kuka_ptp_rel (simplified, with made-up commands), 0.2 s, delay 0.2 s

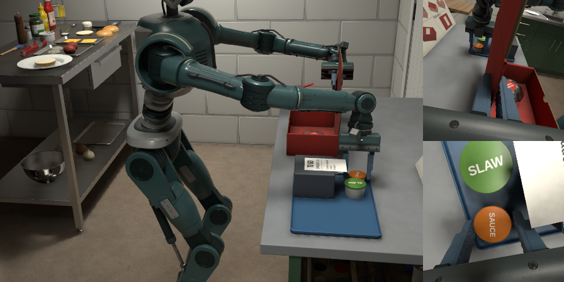R joints 81 25 -92 45 -103 86 -66, 618 -305 30, -1 -22 -98, -100 4 0, 53. L joints 70 34 -72 63 -32 66 -86, 571 67 173, -4 -97 -25, -100 4 -1, 8. Torso joints 412. Base. Camera 454 -1703 757, -17 90 -41, 99 16 -4

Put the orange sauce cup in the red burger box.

R: PTP_REL {A1 -0.01, A2 0.03, A3 0.02, A4 0.00, A5 0.00, A6 -0.06, A7 -0.04}
R: GRIP(47.1)
L: GRIP(5.5)
